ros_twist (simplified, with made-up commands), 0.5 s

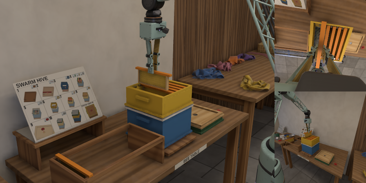R 736 50 434, 0 0 -100, 0 -100 0, 19. Base. Camera -290 1264 874, 64 -69 -34, -73 -68 -1

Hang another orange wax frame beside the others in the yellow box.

twist: {linear: {x: -0.001, y: 0.000, z: -0.126}, angular: {x: 0.00, y: 0.00, z: 0.00}}
gripper: {position: 0.000}
cmd_vel: {linear: {x: 0.000, y: 0.000}, angular: {z: 0.000}}
